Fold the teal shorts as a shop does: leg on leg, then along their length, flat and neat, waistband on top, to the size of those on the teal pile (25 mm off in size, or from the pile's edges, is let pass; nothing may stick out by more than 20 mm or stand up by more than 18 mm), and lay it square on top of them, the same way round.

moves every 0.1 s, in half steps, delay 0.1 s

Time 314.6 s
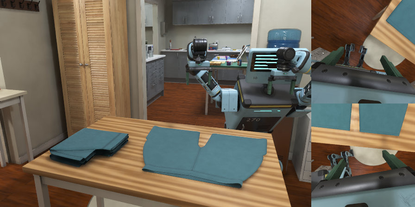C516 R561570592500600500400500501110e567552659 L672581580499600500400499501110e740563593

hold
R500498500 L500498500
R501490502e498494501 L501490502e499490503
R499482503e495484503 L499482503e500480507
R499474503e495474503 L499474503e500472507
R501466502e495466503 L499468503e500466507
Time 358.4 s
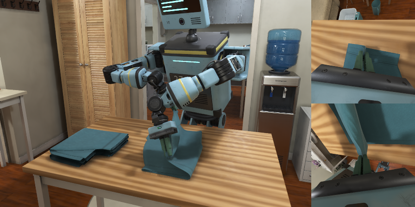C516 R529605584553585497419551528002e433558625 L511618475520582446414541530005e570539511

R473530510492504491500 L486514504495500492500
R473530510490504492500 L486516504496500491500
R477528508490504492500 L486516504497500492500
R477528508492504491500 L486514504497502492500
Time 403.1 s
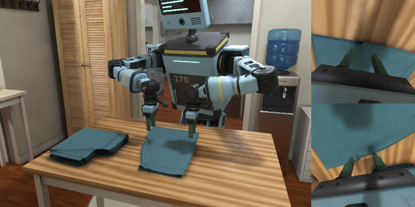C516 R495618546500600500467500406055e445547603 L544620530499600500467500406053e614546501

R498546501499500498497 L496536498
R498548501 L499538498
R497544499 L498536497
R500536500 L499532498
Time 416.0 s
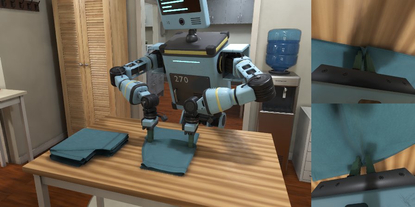C516 R495635546500600499467499406015e447558604 L543634529499600500467500406009e612554502

hold
hold
R498506501503500501508
hold
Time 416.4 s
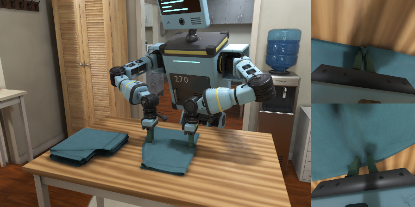C516 R495635546500600499467499406029e447558604 L543634529499600500467500406009e612554502

hold
R500504500500500500500
R500504500500500500509
hold
hold
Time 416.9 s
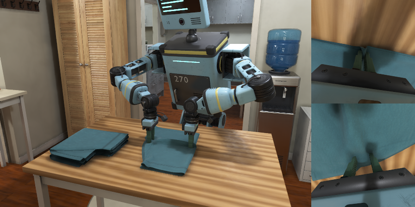C516 R495635546500600500467500406039e447558603 L543634529499600500467500406009e612554502

R497506499
R497506499500500500507
hold
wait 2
R500504500500500500507
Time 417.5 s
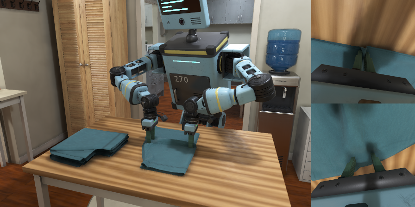C516 R495635546500600500467500406045e447558604 L543634529499600500467500406009e612554502

hold
R498506501
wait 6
R498498501
R497490502502500499497
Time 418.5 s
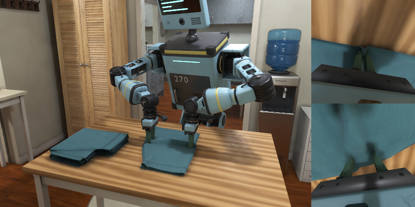C516 R495635546500600499467499406052e447558604 L543634529499600500467500406009e612554502

R494484502498496494500
R491482501497492488500
R486484504496488483500
R483490506496486479500
